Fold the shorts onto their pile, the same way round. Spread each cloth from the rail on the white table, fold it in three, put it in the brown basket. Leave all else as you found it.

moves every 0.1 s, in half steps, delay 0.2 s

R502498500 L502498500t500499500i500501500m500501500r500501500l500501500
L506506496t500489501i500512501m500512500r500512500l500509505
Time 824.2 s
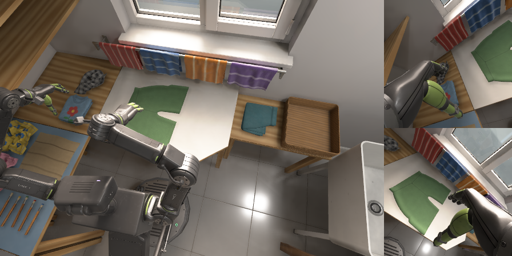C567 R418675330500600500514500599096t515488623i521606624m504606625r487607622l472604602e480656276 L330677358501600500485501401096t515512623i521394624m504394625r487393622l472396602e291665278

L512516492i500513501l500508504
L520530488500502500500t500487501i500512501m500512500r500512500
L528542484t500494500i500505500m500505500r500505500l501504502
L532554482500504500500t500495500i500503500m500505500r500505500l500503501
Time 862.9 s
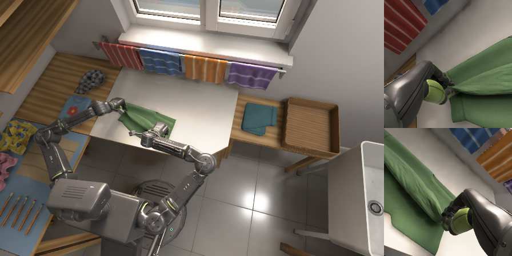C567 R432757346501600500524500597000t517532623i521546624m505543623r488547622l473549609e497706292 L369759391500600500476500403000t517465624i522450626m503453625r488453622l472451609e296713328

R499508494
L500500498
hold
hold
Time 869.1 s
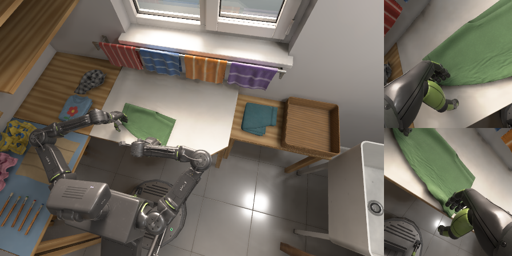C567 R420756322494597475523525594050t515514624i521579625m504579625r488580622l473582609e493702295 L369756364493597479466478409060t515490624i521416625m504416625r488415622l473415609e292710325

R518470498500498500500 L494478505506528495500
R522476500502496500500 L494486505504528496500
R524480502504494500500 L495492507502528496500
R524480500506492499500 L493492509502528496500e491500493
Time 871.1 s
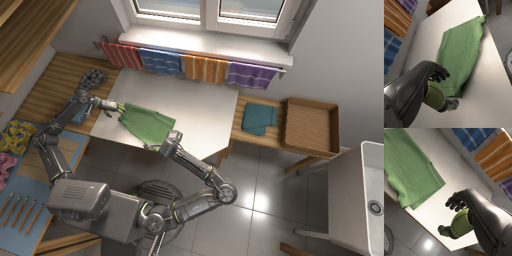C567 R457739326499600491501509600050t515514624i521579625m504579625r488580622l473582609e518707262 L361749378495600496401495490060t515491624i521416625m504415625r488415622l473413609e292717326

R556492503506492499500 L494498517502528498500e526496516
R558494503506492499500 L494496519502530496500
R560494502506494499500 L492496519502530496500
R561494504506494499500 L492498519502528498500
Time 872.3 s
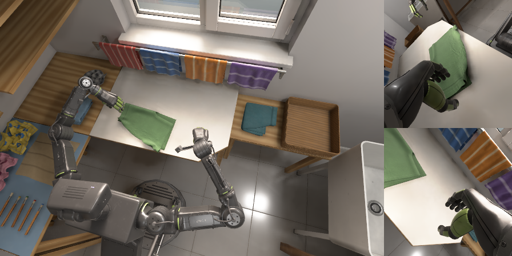C567 R487737329500600500489500599050t515514624i521579625m504579625r488580622l473582609e523716242 L359748388500600499407500537060t515491624i521416625m504415625r488415622l473413609e309716335

hold
hold
R496498498 L498498500
hold
L498498498
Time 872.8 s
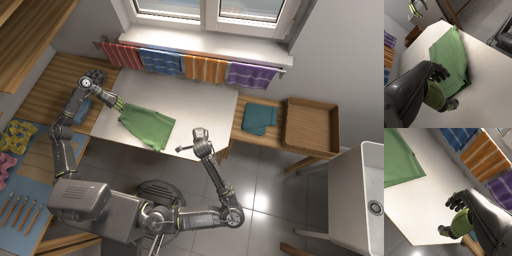C567 R486737329500600500489500599050t515514624i521579625m504579625r488580622l473582609e523715243 L358748388500600499407500537060t515491624i521416625m504415625r488415622l473413609e309716335

R498498498
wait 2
L502506502500498498500t500494500i500505500m500505500r500505500l500506500
L504512504500498496500
L507520505499496494500i500505500m500505500r500505500l500505500
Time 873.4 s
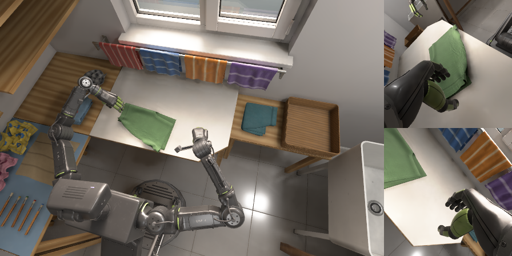C567 R486737329500600500489500599050t515514624i521579625m504579625r488580622l473582609e523715243 L358748388500600499407500537060t515491624i521416625m504416625r488415622l473413609e309717335

L507528507499494494500t500496500i500505500m500505500r500505500l500504500
L505534506497492492500t500499500i500501500m500501500
L502536502497492492500t501488498i500506499m500503499
L500534500t500498500i500502500m500502500
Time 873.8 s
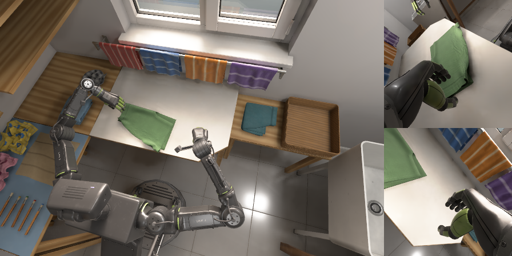C567 R486737329500600500489500599050t515514624i521579625m504579625r488580622l473582609e523715243 L360754390504600499406504533047t515484624i521423625m504422625r488422622l473421609e309721335

L500530500t501487498i500508499m500505499e494508497
L500524498t499504501i500499500m500501500
L500516498
L498508498i500496501
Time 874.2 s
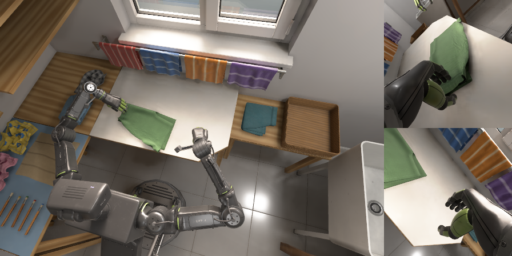C567 R486737329500600500489500599050t515514624i521579625m504579625r488580622l473582609e523716243 L361762390507600498405507530034t516475623i521428625m504426625r488424622l473422609e308724334

hold
hold
L500498498
hold
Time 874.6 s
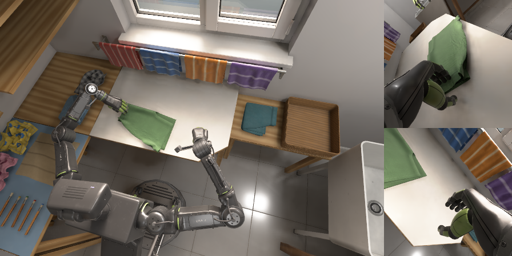C567 R486737329500600500489500599050t515514624i521579625m504579625r488580622l473582609e523715243 L360763390507600498405507531042t515482624i521424626m504425625r488424622l473422609e307724334

L500500498
L500504498
L500504498
L500504498
L500504498
L500504498
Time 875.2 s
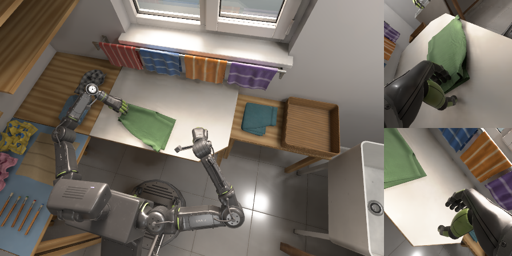C567 R486737329500600500489500599050t515514624i521579625m504579625r488580622l473582609e523715243 L361764390507600498405507530042t515482624i521425626m504425625r488424622l473422609e307725334

hold
L498504500m499499501
hold
L500504498
hold
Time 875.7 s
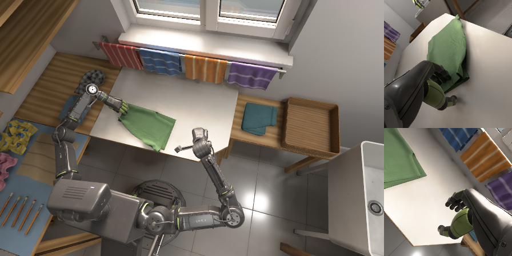C567 R486737329500600500489500599050t515514624i521579625m504579625r488580622l473582609e523715243 L361765390507600498405508531042t515482624i521425626m504425625r488424622l473422609e308725334

Lm500498501
Li500499500
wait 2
Lt500495500i500505500m500504501r500505500l500505500
Lm500505500
Lt500495500i500505500m500505500r500505500l500505500
Lt500496500i500505500m500505500r500505500l500505500
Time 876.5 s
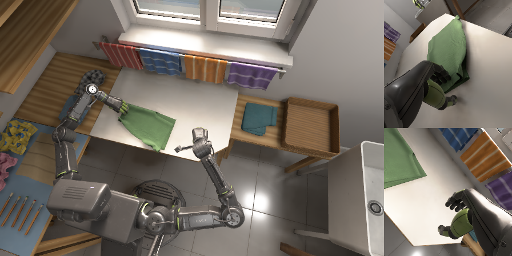C567 R486737329500600500489500599050t515514624i521579625m504579625r488580622l473582609e523715243 L361765390508600498405508531036t515479624i521428625m504428625r488427622l473426609e308725334

Lt500496500i500505500m500505500r500505500l500505500
Lt500496500i500506500m500505500r500505500l500505500
Lt500496500i500506500m500505500r500505500l500505500
Lt500496500i500506500m500505500r500505500l500505500
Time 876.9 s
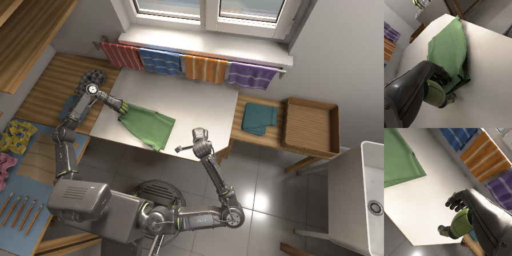C567 R486737329500600500489500599050t515514624i521579625m504579625r488580622l473582609e523715243 L361765390508600498405508531026t515474624i521432626m504433625r488433622l473431609e308725334

Lt500495500i500506500m500505500r500505500l500505500
Lt500495500i500507499m500505500r500505500l500505500
Lt500495500i500507499m500505500r500505500l500505500
Lt500495500i500507499m500505500r500505500l500505500
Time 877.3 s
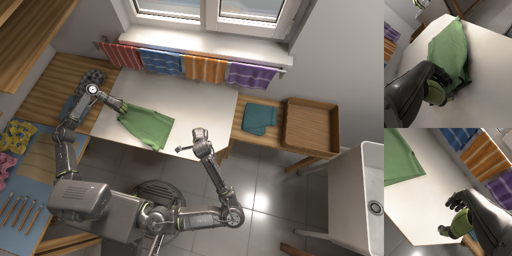C567 R486737329500600500489500599050t515514624i521579625m504579625r488580622l473582609e523715243 L361764390508600498405508531016t515469625i521438626m504438625r488439622l472438609e308725334

Lt500495500m500505500r500506500l500505500
Lt500495500i500505500m500504500r500505500l500505500
Lt500494500i500505500m500504500r500506500l500505500
Lt500494500i500506500m500505501r500506500l500505500
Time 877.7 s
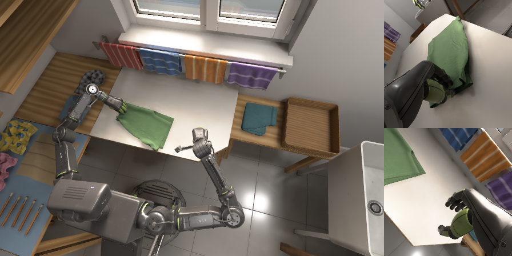C567 R486737329500600500489500599050t515514624i521579625m504579625r488580622l473582609e523715243 L361764390508600498405508531006t515464625i521444626m504444625r488445622l472444609e308725334

Lt500493499i500507499m500505500r500506500l500505500
L494506499t500491499i500508498m500506500l501504500
Lt501488496m500504498
L494506501t504470487i498516493m501508495
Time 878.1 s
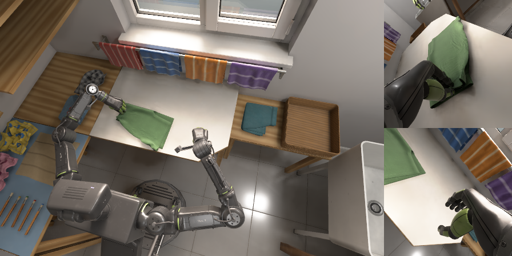C567 R486737329500600500489500599050t515514624i521579625m504579625r488580622l473582609e523715243 L361764390508600498405508531000t514462626i521448626m504447626r488452622l472450609e308725334

Lt507455474i497525487m501513492
Lt509451469i498528485m501514493
L498504498
hold
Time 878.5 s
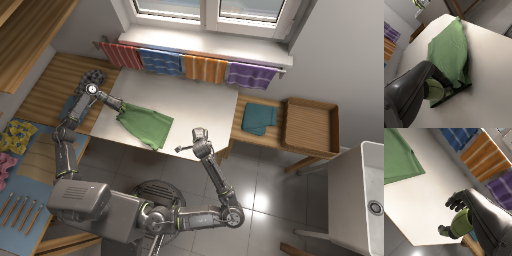C567 R486737329500600500489500599050t515514624i521579625m504579625r488580622l473582609e523715243 L361764390507600498405508531000t512458625i520449626m503449625r488453622l473451609e308725334

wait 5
L498506498
hold
hold
hold
hold
L500492498500500502500
L500486496500500504500
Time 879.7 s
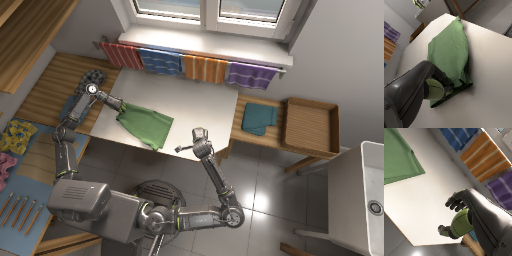C567 R486737329500600500489500599050t515514624i521579625m504579625r488580622l473582609e523715243 L361764390507600498405508530000t512458624i521449626m504449625r488453622l473451609e308725334

L502474496503502506500t509455471
L505462493503502508500
L511456491503502508500
L513456493503502508500
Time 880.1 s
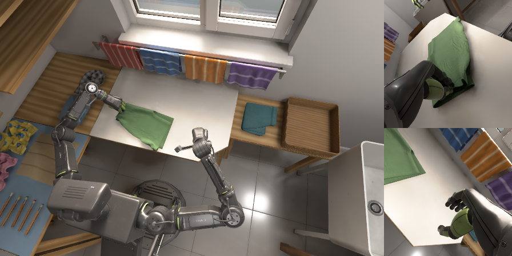C567 R486737329500600500489500599050t515514624i521579625m504579625r488580622l473582609e523715243 L361759390503600499405503531000t512458624i521449626m504448625r488453622l473451609e308722335

L515456493500502504500
L517458490
L523458490500502500500
L527462487
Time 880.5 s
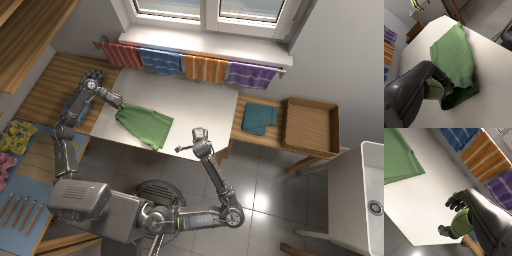C567 R486737329500600500489500599050t515514624i521579625m504579625r488580622l473582609e523715243 L365750388499600500405500533000t512458624i521449626m504448625r488453622l473451609e311717335

L531462485500502500500e516478504
L535464485e518478504
L535468485500502498500e516484503
L533476485
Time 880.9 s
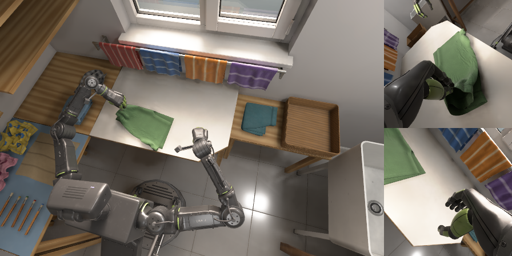C567 R486737329500600500489500599050t515514624i521579625m504579625r488580622l473582609e523715243 L372742386499600500406499534000t512458624i521449626m504448625r488453622l473451609e314713336

L527480487
L519486490
hold
L502496498
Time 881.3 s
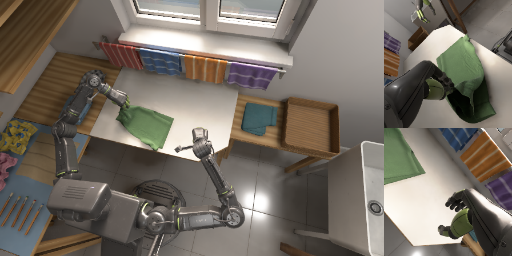C567 R486737329500600500489500599050t515514624i521579625m504579625r488580622l473582609e523715243 L378738383500600500406500535000t512458624i521449626m504448625r488453622l473451609e317711337

hold
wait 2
L490502501
L482508504
L477514508
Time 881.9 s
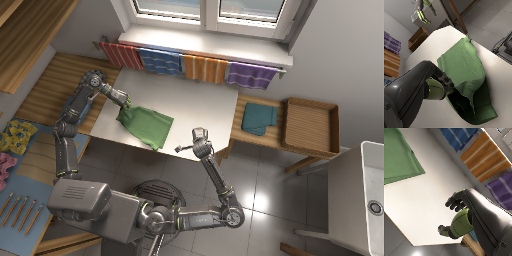C567 R486737329500600500489500599050t515514624i521579625m504579625r488580622l473582609e523715243 L378738383500600500406500535000t512458624i521449626m504448625r488453622l473451609e317711337

L473518511
L469522511502498500500
L467528511
L467528509
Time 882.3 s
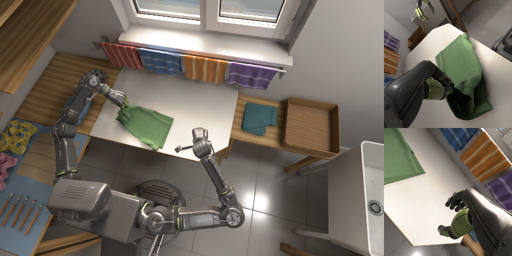C567 R486737329500600500489500599050t515514624i521579625m504579625r488580622l473582609e523715243 L373742386500600500406500534000t512458624i521449626m504448625r488453622l473451609e314714336

L469528509500498500500
L469532509
L471532509
L473534509500498500500e490512497
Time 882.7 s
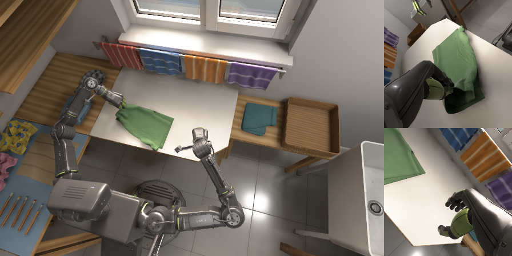C567 R486737329500600500489500599050t515514624i521579625m504579625r488580622l473582609e523715243 L367748388500600500406500533000t512458624i521449626m504448625r488453622l473451609e312716336

L475534508e489510495
L476532506502498500500
L480530504
L484524503500498500500
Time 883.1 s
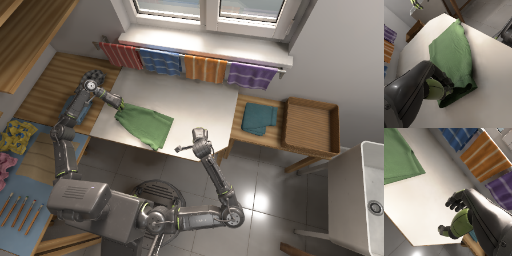C567 R486737329500600500489500599050t515514624i521579625m504579625r488580622l473582609e523716243 L361757390500600501405500532000t512458624i521449626m504448625r488453622l473451609e309720335

L490516501
hold
L498500498
hold
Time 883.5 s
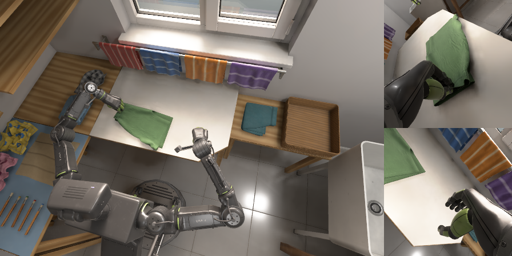C567 R486737329500600500489500599050t515514624i521579625m504579625r488580622l473582609e523716243 L358761391500600500405500531000t512458624i521449626m504448625r488453622l473451609e308722334

hold
Li497527486m501513493
Lt507469483i498516492m501505496r499493501l498493501
Lt504500497i500491500m500488499r499483501l497482502
Lt502524500i500478500m500480500r499474500l499476501
Lt502529501i499478500m500483500r500480500l501477499
Li499480499m500484501r501490499
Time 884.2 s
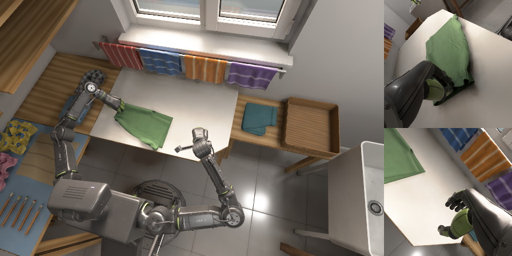C567 R486737329500600500489500599050t515514624i521579625m504579625r488580622l473582609e523716243 L358761391500600500405500531006t514460623i522441626m504438625r487437623l470435611e308722334

Lt500510500i499492499m500492500r501493499l502493498
Lt500501500l501498499
hold
hold
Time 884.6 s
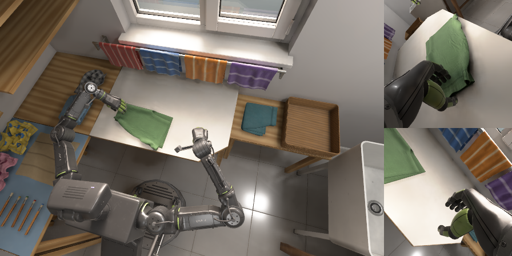C567 R486737329500600500489500599050t515514624i521579625m504579625r488580622l473582609e523716243 L358761391500600500405500531046t515484624i521423625m504423625r488424622l473421609e308722334

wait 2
L494496501
L490492501
L486486501
L482482502
